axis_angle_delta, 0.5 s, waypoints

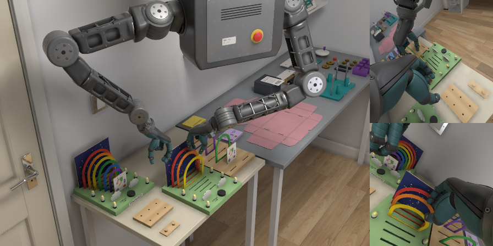R 71 98 175, 12 6 -99, 87 48 13, 25, tips 15 27 124, 24 66 125, 5 67 125, -10 41 62. L -4 285 222, -13 21 -97, -20 95 24, 40, tips 15 -19 124, 24 -74 125, 6 -74 125, -10 -40 66. Base. Camera -1431 738 1244, 80 -32 -50, -38 -92 -3

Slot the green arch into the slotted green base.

right position: 10.0 -17.1 -1.0; rotation: 0.73 -0.27 0.62 1.0; gripper: 2.6; thumb: 0.0 -0.1 0.0; index: 0.0 0.1 0.0; middle: 0.1 0.0 0.0; ring: 0.0 0.0 0.4
left position: 0.0 0.0 0.0; thumb: 0.0 0.0 0.0; index: 0.0 0.0 0.0; middle: 0.0 -0.1 0.0; ring: 0.0 0.0 0.0
base: 0.0 0.0 0.0
